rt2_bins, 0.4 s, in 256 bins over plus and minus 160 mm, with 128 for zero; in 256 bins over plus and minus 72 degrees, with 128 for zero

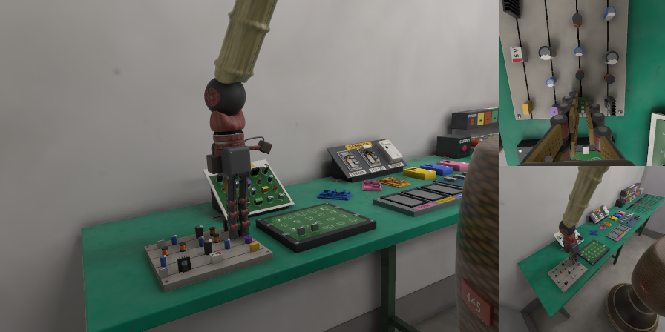R 530 -301 835, 0 0 -100, 50 -87 0, 10. Base. Camera 439 401 1111, 8 -98 -20, -100 -6 -7

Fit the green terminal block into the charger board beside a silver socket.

0 121 128 153 128 128 128 242 128 128 128
